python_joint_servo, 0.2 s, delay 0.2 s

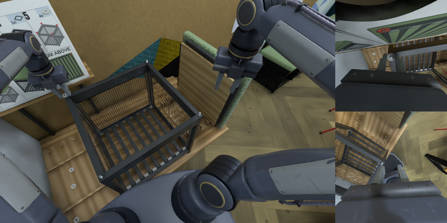R joints -17 -16 -14 102 -24 93 42, 289 -329 526, 3 0 -100, -64 -77 -2, 36. L joints -8 41 -2 61 -20 77 8, 597 205 403, 5 0 -100, -4 -100 0, 23. Torso joints 577. Base. Camera 39 -28 881, 53 -22 -82, -38 -92 0
right.servo_j([-0.297, -0.282, -0.239, 1.780, -0.422, 1.623, 0.734])
right.gripper.move(0.036)
left.servo_j([-0.134, 0.717, -0.027, 1.068, -0.341, 1.352, 0.139])
left.gripper.move(0.023)
torso.move(0.577)
base.move(0.000, 0.000, 0.000)

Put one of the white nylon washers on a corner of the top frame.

left.servo_j([-0.132, 0.723, -0.028, 1.072, -0.341, 1.344, 0.140])
left.gripper.move(0.038)
